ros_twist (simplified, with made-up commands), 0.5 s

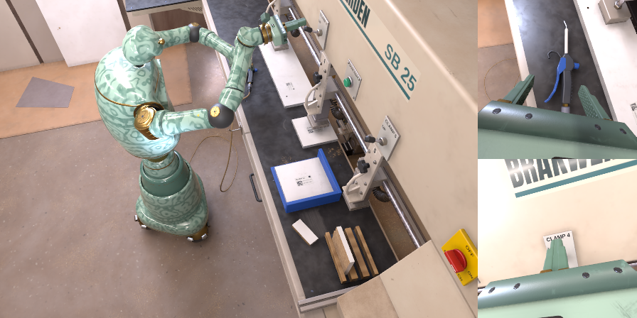R 670 -166 1534, 99 0 16, 0 -100 0, 0. L 540 258 995, 25 52 -82, 90 -43 0, 85. Base. Camera 209 -1277 2379, 10 57 -82, 97 -23 -4

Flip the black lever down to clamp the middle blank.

right_twist: {linear: {x: 0.029, y: 0.000, z: -0.116}, angular: {x: 0.00, y: -0.01, z: 0.02}}
right_gripper: {position: 0.000}
left_twist: {linear: {x: -0.001, y: 0.000, z: 0.000}, angular: {x: 0.00, y: 0.00, z: 0.00}}
left_gripper: {position: 0.085}
cmd_vel: {linear: {x: -0.001, y: 0.000}, angular: {z: -0.001}}
